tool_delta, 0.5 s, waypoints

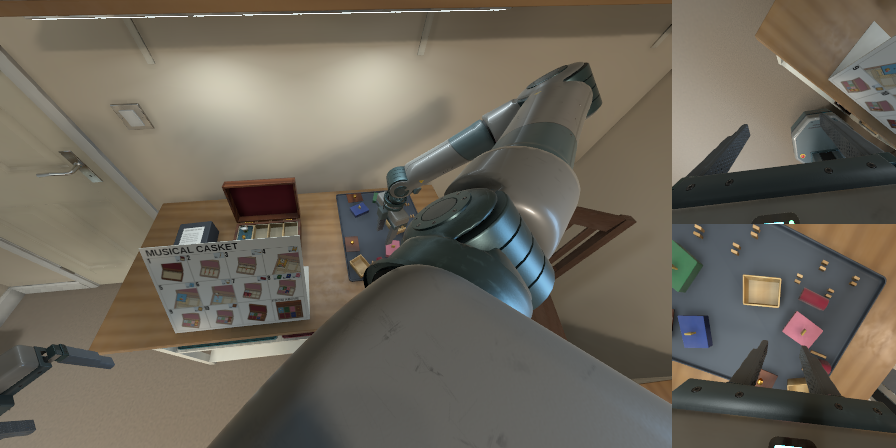R 182 691 486, 0 100 0, 36 0 -93, 58. L -551 579 8, 0 100 0, 64 0 77, 128. Base. Head -50 52. Camera 769, 0 79 61, 100 0 0

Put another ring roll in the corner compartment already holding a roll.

R595546516500500531500 L500500500500500500500 B500500500
